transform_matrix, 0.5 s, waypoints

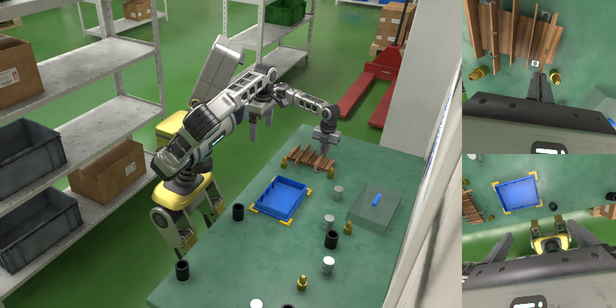R 279 20 376, 0 0 -100, 0 -100 0, 110. L 414 404 99, 0 0 -100, 100 -1 0, 2. Base. Camera 758 -1018 1059, -41 71 -57, 86 51 1
right matrix: 1.000 -0.001 0.003 0.279 -0.001 -1.000 0.002 0.020 0.003 -0.002 -1.000 0.376; gripper: 0.110
left matrix: 0.012 1.000 0.003 0.414 1.000 -0.012 0.002 0.404 0.002 0.003 -1.000 0.099; gripper: 0.002
base: 0.000 0.000 0.000

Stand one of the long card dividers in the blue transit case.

left matrix: 0.012 1.000 -0.003 0.373 1.000 -0.012 -0.024 0.209 -0.024 -0.003 -1.000 0.105; gripper: 0.000
